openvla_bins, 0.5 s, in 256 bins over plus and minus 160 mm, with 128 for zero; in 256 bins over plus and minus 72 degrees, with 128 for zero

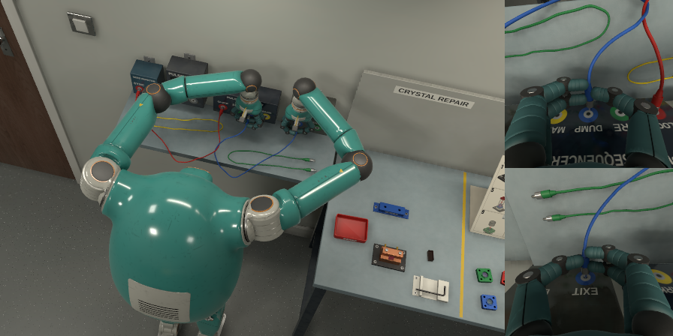R 148 -126 1923, -7 52 85, -98 -20 4, 2, tips 0 -15 130, 12 3 132, -12 5 132. L -18 -155 1932, -5 51 86, -94 -32 13, 3, tips 0 11 129, 12 -9 130, -12 -9 130. Base. Camera 1650, 6 -53 -85

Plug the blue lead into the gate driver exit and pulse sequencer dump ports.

129 127 133 128 128 128 0 128 128 128 128 128 128 128 128 128 128 128 128 128 128 128 0 128 128 128 128 128 128 128 128 128 128 128 128
